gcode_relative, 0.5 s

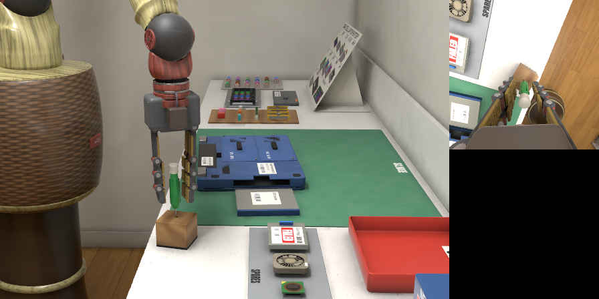R 567 -444 102, 0 1 -100, -84 -54 0, 36. Base. Camera 939 -1522 511, -24 93 -28, 97 25 -1

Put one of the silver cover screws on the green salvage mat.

G91 G1 X0.1 Y0.7 Z26.1 A0.0 B0.0 C0.0 S38.1
